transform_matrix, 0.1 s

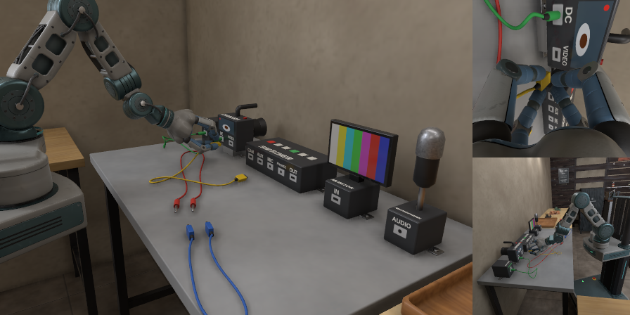R 641 -43 76, 78 -41 -47, -1 -76 65, 17, tips 0 -24 157, 13 0 152, 0 11 152, -24 0 157. Base. Camera -237 -788 391, 76 57 -31, 60 -80 0
matrix: 0.629 -0.011 0.778 0.641 0.500 -0.760 -0.415 -0.043 0.595 0.650 -0.473 0.076; gripper: 0.017; thumb: 0.000 -0.024 0.157; index: 0.013 0.000 0.152; middle: 0.000 0.011 0.152; ring: -0.024 0.000 0.157
base: 0.000 0.000 0.000

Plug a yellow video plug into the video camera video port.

matrix: 0.608 0.013 0.794 0.659 0.526 -0.755 -0.391 -0.035 0.595 0.655 -0.466 0.068; gripper: 0.000; thumb: 0.000 -0.011 0.151; index: 0.007 0.000 0.149; middle: 0.000 0.005 0.148; ring: -0.003 0.000 0.147
